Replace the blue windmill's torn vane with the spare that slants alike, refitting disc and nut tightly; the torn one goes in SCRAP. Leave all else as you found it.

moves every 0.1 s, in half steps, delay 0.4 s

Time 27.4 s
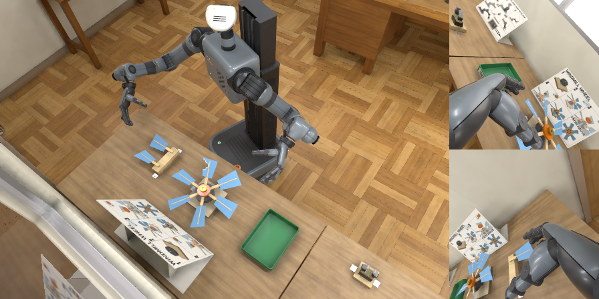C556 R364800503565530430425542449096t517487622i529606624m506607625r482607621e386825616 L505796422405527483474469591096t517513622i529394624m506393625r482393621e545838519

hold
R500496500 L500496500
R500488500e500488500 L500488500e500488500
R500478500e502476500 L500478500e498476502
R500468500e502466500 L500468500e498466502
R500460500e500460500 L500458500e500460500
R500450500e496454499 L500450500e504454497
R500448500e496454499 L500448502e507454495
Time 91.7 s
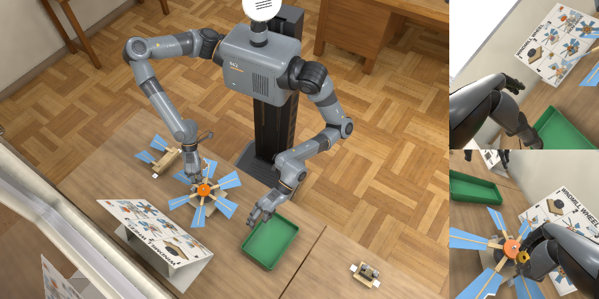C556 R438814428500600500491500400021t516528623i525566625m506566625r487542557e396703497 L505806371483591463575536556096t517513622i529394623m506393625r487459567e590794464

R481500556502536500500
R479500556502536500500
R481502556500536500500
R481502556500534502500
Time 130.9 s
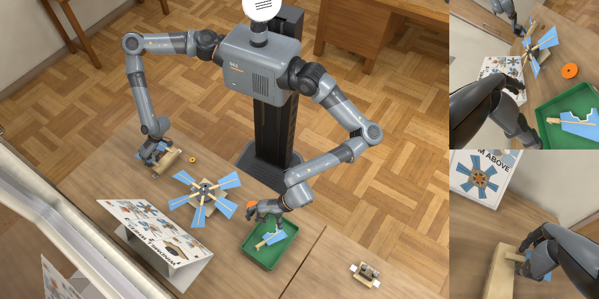C556 R379837460501600500414501449012t517527624i525566625m506544575r487540567e385719526 L507808368484591463593501463096t517513622i529394623m506393624r487460567e603766433

hold
Rt501498500
hold
hold
hold
hold
hold
Rt501498500
hold
hold
hold
Rt501498501
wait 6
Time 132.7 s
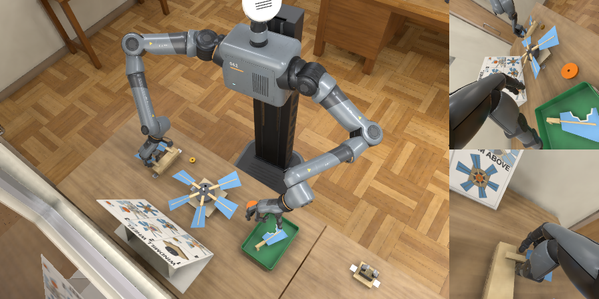C556 R379837460501600500414501448012t517527624i525566625m506544575r487540567e385719526 L507808368484591463593501463096t517513622i529394623m506393624r487460567e603766433

hold
Rt501504500i500494500 Lt500489502i499509501m500505500
Rt500504500 Lt500483502i499515501m500511500
Rt500505500i499494500 Lt500484501i499514501m500512500
R500500498t500504500i499494500 Lt500490500i500505500m500512500
Rt500504500i499494500 Lt500496500i500505500m500506500
Rt500504500i499493499 Li500504500m500505500
Rt501502499i500496498 Lt500498500i500499500m500501500
Rt501508497i499491496m500500498r500500498 Lt500493500i500500501m500502500r500500499
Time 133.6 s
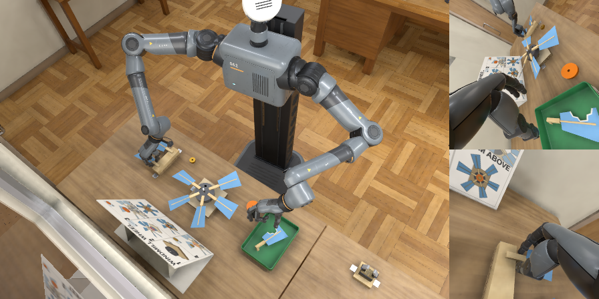C556 R379837460501600500414501448004t516531624i525560625m506544575r487540567e385720526 L507808368484591463593501463072t517496624i528409625m506405624r487460567e603766433

Rt502514495i499486494m500500497r500500497 Lt500501500i500501500m500501500r500500501
Rt503516495i499484494m500500497r500500497 Lt500496500i500505500m500504500r500500499
Rm500500497r500500497 Lt500503499i500499499m500502500r500500501
Rm500500497r500500497 Lt500501500i500499500
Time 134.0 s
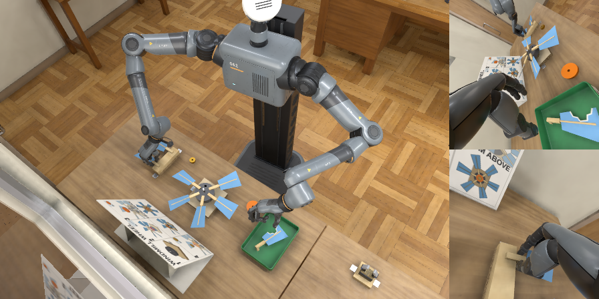C556 R379837459501600500414501448001t516533623i524556625m506544574r487540566e385720526 L507808368484591463593501463064t517491624i527411625m506411624r487460566e603766433

Ri499485493m500500497r500500497 Lt500503500i500500499
Rm500500497r500500497 Li500501500
Li500501500
Rt503515495m500500497r500501497
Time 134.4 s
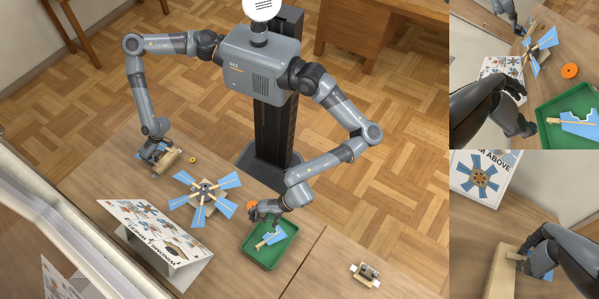C556 R379837459501600500414501449000t516534623i524555625m506544570r487540562e385720526 L507808368484591463593501463062t517491623i527412625m506413624r487460567e603766433

R500498500
R500494500
R500488502m500501498r500501499
R502484502
R502480500
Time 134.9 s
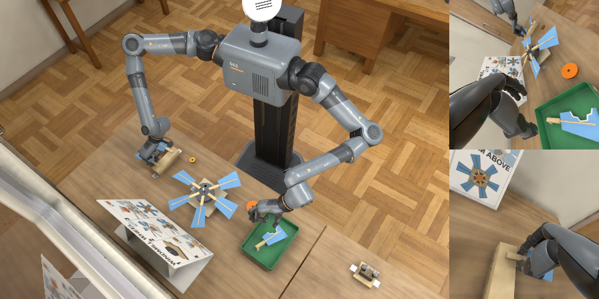C556 R379837459501600500414501449000t516534623i524555625m506544566r487541558e385720526 L507808368484591463593501463063t517492624i527414625m506413624r487460567e603766433

R502476500
R500474502
R498472502
R500476500
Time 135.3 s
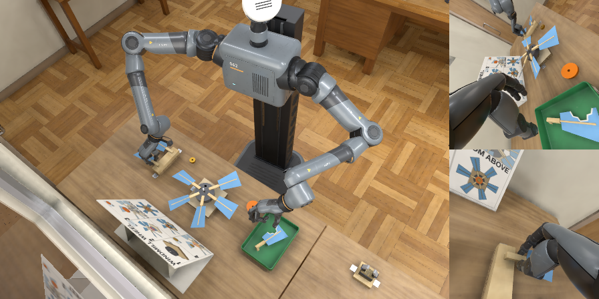C556 R379835459500600500414500449000t516534623i524555625m506545564r487542557e386718528 L507808368484591463593501463063t517492624i527414625m506413624r487460567e603766433

R500484500
R500492498
hold
hold
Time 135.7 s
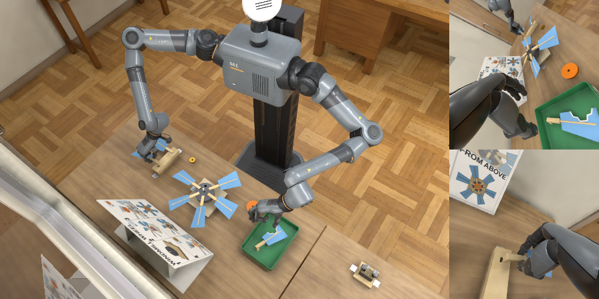C556 R379829460500600500414500449000t515534623i524555625m506545564r487542557e386715531 L507808368484591463593501463063t517492624i527414625m506413624r487460567e603766433

hold
R500488500500504500500
R502474500500508500500t506514496r500501500
R508462497500516500500
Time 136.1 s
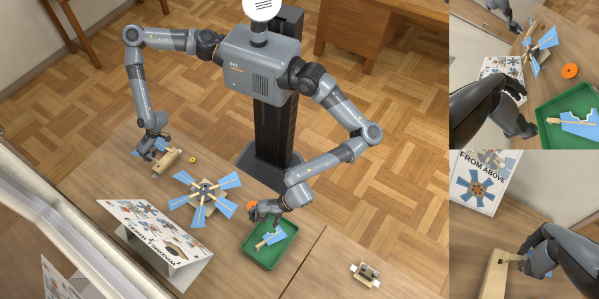C556 R379827459501600500414501449000t515534623i524555625m506545564r487542557e386714532 L507808368484591463593501463063t517492624i527414625m506413624r487460567e603766433

R519454492502524500500e503482490
R539456483504528501500
R556464475504532501500
R575478465504536501500
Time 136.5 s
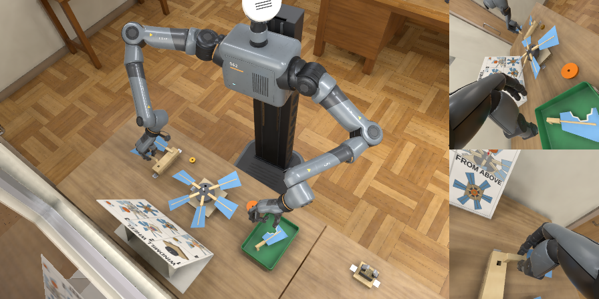C556 R380823459500600500411500455000t516534623i524555625m506545564r486543557e387713533 L507808368484591463593501463063t517492624i527414625m506413624r487460567e603766433

R586492459504536501500
R594500458504536501500
R596502458504536501500e525524382
R594502456504536501500
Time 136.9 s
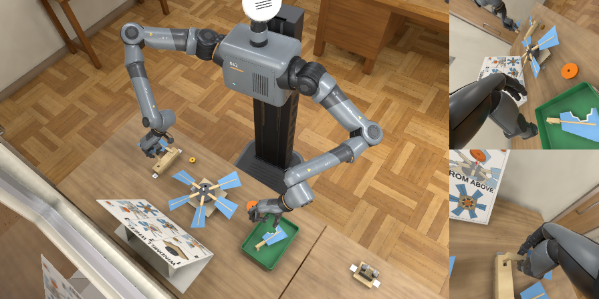C556 R389815455500600502403501474000t516534623i524555625m506545564r486543557e387710528 L507808368484591463593501463063t517492624i527414625m506413624r487460567e603766433

R594500456502536502500
R596500458502536502500
R594500458504534501500
R590504459504534501500
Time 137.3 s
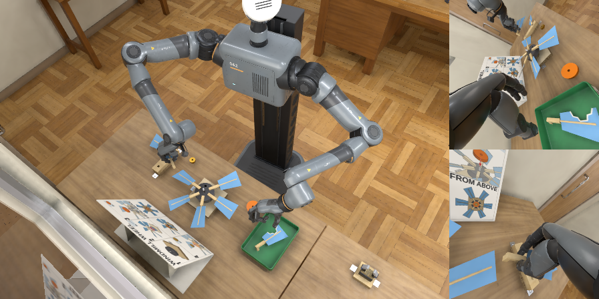C556 R410814446500600504400500501000t516534623i524555625m506545564r486543557e390715504 L507808368484591463593501463063t517492624i527414625m506413624r487460567e603766433

R583508462502534500500
R571518469502530500500
R553526477502526500500e550528456
R532530486500520502500e540516469
